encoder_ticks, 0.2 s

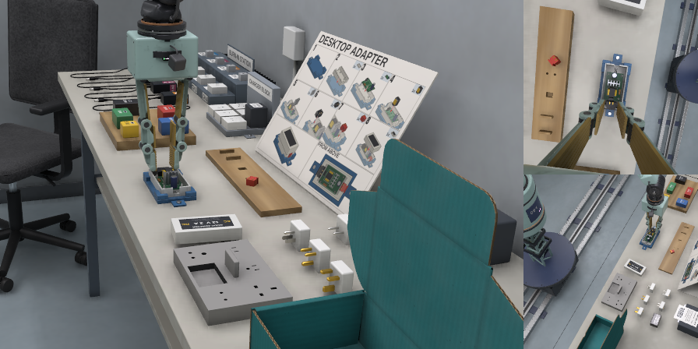R joints -15 55 99 0 26 104, 807 202 52, 0 0 -100, -100 1 0, 32. Torso joints 228. Camera 493 -1105 525, 35 87 -35, 93 -36 4
1883,2672,3177,2053,2343,3236,32,228

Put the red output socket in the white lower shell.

1883,2668,3177,2053,2347,3227,41,228
